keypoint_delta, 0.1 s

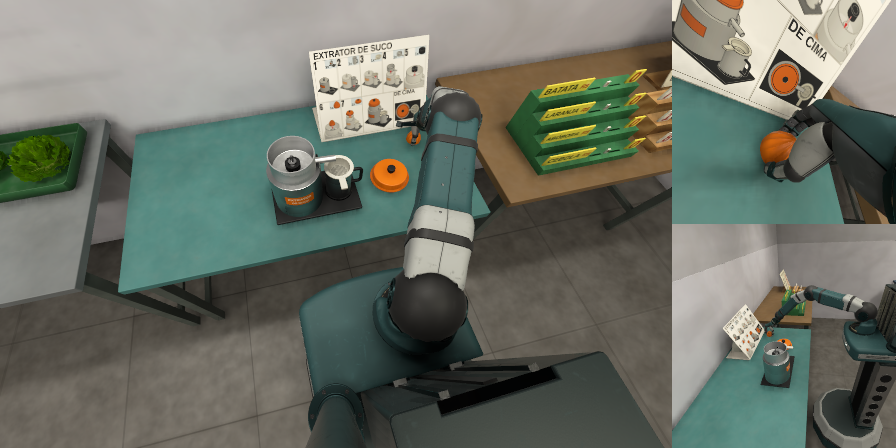R 299 832 802, 0 100 0, 24 0 97, 47, tips 15 17 124, 21 79 125, 4 78 125. Base. Head -14 63. Camera 848, 0 89 46, 100 0 0

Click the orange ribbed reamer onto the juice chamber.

R500500500504500515496500485t501519497i499485498m500492499
